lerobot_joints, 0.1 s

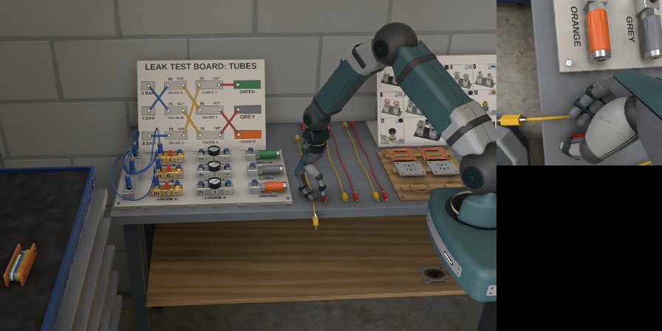R joints 56 50 96 34 -9, 335 -396 826, -41 43 -81, 55 -59 -59, 25, tips 15 26 124, 24 67 125, 6 66 125. Torso joints 661. Base. Camera 626 1038 1797, -5 -85 -52, -100 6 0
{"j1.pos": 56.3, "j2.pos": 50.1, "j3.pos": 95.6, "j4.pos": 33.6, "j5.pos": -9.3, "grip.pos": 26, "thumb_x.pos": 14.8, "thumb_y.pos": 26.0, "thumb_z.pos": 124.0, "index_x.pos": 23.6, "index_y.pos": 66.7, "index_z.pos": 124.8, "middle_x.pos": 6.5, "middle_y.pos": 66.1, "middle_z.pos": 124.9, "t1.pos": 660.6, "forward.pos": 0.0, "left.pos": 0.0, "turn_left.pos": 0.0}

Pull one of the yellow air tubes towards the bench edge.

{"j1.pos": 55.1, "j2.pos": 48.2, "j3.pos": 99.0, "j4.pos": 32.8, "j5.pos": -8.1, "grip.pos": 29, "thumb_x.pos": 14.9, "thumb_y.pos": 26.4, "thumb_z.pos": 124.9, "index_x.pos": 24.5, "index_y.pos": 69.0, "index_z.pos": 125.4, "middle_x.pos": 6.5, "middle_y.pos": 69.6, "middle_z.pos": 125.9, "t1.pos": 660.4, "forward.pos": 0.0, "left.pos": 0.0, "turn_left.pos": 0.0}
